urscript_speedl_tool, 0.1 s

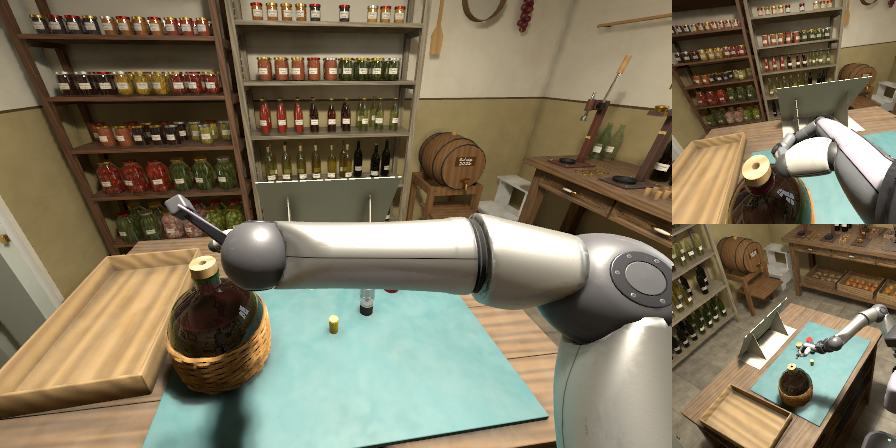R -186 252 372, -77 58 27, 34 1 94, 0, tips 27 48 71, 14 47 106, 5 38 71, -9 35 68. Base. Camera 536, 0 48 88, 100 0 0

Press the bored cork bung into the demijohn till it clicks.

speedl(in_tool([0.000, 0.000, 0.000, 0.00, 0.00, 0.00]), a=5)
rq_move(255)
set_thumb([0.000, -0.012, -0.002])
set_index([0.000, 0.000, 0.000])
set_middle([-0.002, 0.000, -0.012])
set_ring([0.000, 0.000, 0.000])
set_base([0.000, 0.000, 0.00])
